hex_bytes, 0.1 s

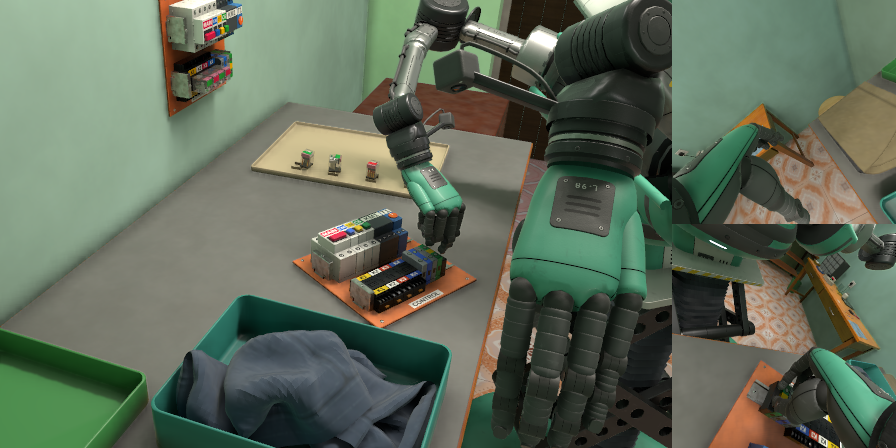R 193 565 921, 0 100 0, 63 0 -78, 3, tips 15 33 124, 16 60 126, 6 44 74, -10 40 66, -21 39 60. L 142 302 339, 1 100 -1, 34 1 94, 96, tips 15 12 123, 21 -106 124, 4 -106 125, -13 -107 122, -28 -104 102. Base. Camera 628, 2 50 86, 100 -4 0

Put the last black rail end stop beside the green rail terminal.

7FE803817800800800F6D800800800800800800800800800800800800800800800800800800800800800000800800800800800800800800800800800800800800800800800800
